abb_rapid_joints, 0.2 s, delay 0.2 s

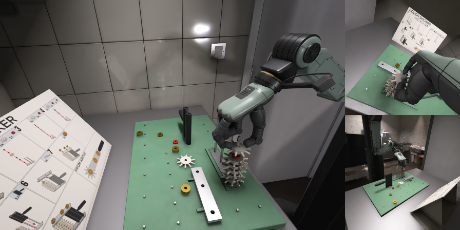R joints -18 -9 128 -3 -81 14, 473 143 146, -1 10 -99, 100 9 0, 17, tips 23 31 129, 23 79 131, 8 54 76, -13 52 68. Torso joints 816. Base. Camera 631 481 422, 2 -89 -46, -100 0 -4
MoveAbsJ [-18.1,-9.4,128.0,-3.1,-81.5,14.5], vmax, fine, tool0;
g_MoveTo 16.7;
Set_thumb [22.8,30.8,129.5];
Set_index [23.4,79.1,130.6];
Set_middle [8.2,54.1,75.8];
Set_ring [-13.5,51.5,67.5];
Set_torso [815.6];
Set_base [0.0,0.0,0.0];

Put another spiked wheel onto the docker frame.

MoveAbsJ [-18.1,-10.3,125.7,-3.2,-78.1,14.7], vmax, fine, tool0;
g_MoveTo 1.3;
Set_thumb [22.8,34.8,127.1];
Set_index [24.4,72.4,127.9];
Set_middle [8.3,53.3,76.5];
Set_ring [-13.4,50.7,68.1];
Set_base [0.1,0.0,0.0];
